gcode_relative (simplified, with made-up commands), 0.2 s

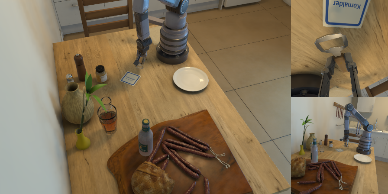R 235 -104 78, -25 -26 -93, 39 -91 15, 20. Camera 1215 435 1033, -59 -30 -75, -46 89 0

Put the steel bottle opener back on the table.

G91 G1 X-44.6 Y-6.4 Z-6.4 A1.5 B7.0 C0.6 S0.0
